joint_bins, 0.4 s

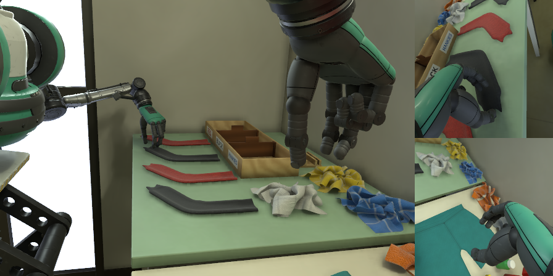R joints -4 103 23 101 112 -61 -12, 503 -380 278, -1 1 -100, 89 45 0, 49, tips 15 15 125, 23 79 126, 6 79 126, -10 40 66, -22 39 59. L joints -3 52 32 83 88 -93 -78, 374 523 28, 0 -1 -100, -55 84 -1, 46, tips 15 -16 124, 24 -77 125, 6 -77 125, -10 -40 67, -21 -39 60. Torso joints 220. Base. Camera 312 -685 377, 22 94 -26, 98 -21 4

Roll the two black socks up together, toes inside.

128 128 128 128 128 128 128 131 128 128 128 128 128 128 128 128 128 128 128 128 128 128 128 128 127 128 128 127 129 127 121 128 128 128 128 128 128 128 128 128 128 128 128 128 128 128 128 128 128 128
